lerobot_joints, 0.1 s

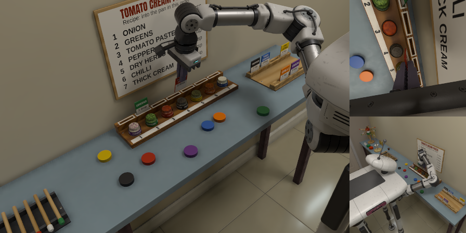R joints 44 112 -71 107 104 -95 158, 707 116 850, 24 0 -97, 97 0 24, 3. Torso joints 364. Base. Camera 16 618 1379, 65 -43 -63, -61 -79 -8
{"j1.pos": 43.7, "j2.pos": 111.9, "j3.pos": -71.3, "j4.pos": 107.5, "j5.pos": 103.7, "j6.pos": -95.0, "j7.pos": 158.0, "grip.pos": 3, "t1.pos": 364.1, "forward.pos": 0.0, "left.pos": 0.0, "turn_left.pos": 0.0}

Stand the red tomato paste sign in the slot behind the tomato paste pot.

{"j1.pos": 35.5, "j2.pos": 112.6, "j3.pos": -74.8, "j4.pos": 103.4, "j5.pos": 101.5, "j6.pos": -93.8, "j7.pos": 161.2, "grip.pos": 5, "t1.pos": 364.4, "forward.pos": 0.1, "left.pos": 0.1, "turn_left.pos": 0.0}
